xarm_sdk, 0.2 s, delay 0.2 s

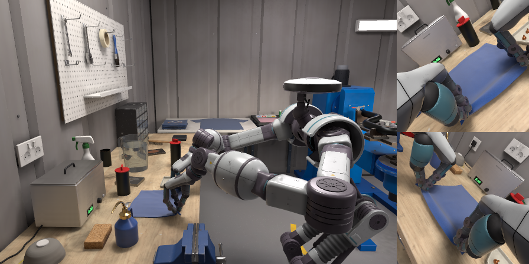R 722 115 922, 5 2 -100, 87 49 5, 0, tips 19 48 153, 33 54 152, 6 64 155. L 725 297 922, 4 -1 -100, -98 19 -4, 0, tips 18 -48 153, 32 -54 152, 6 -63 155. Base. Camera 594 1293 1472, 4 -97 -23, -100 -4 -1
right.set_servo_cartesian([722.1, 114.6, 922.1, 177.2, 0.5, 119.3])
right.set_gripper_position(0)
right.move_thumb(19.5, 48.4, 153.2)
right.move_index(33.2, 53.8, 151.8)
right.move_middle(6.2, 64.4, 155.0)
left.set_servo_cartesian([724.7, 297.3, 922.5, -177.6, 0.0, -100.8])
left.set_gripper_position(0)
left.move_thumb(18.4, -48.4, 153.1)
left.move_index(31.8, -54.1, 151.9)
left.move_middle(5.7, -63.2, 155.2)
base.move(0.0, 0.0, 0.0)

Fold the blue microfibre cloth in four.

right.set_servo_cartesian([691.4, 115.2, 932.1, 177.3, 0.6, 119.3])
right.set_gripper_position(3)
right.move_thumb(24.0, 73.7, 143.3)
right.move_index(28.3, 44.9, 147.6)
right.move_middle(6.8, 55.9, 150.9)
left.set_servo_cartesian([693.4, 297.0, 931.9, -177.8, 0.0, -100.9])
left.move_thumb(24.0, -71.9, 144.2)
left.move_index(28.8, -46.1, 147.9)
left.move_middle(6.6, -53.8, 150.5)
base.move(0.0, -0.1, 0.0)
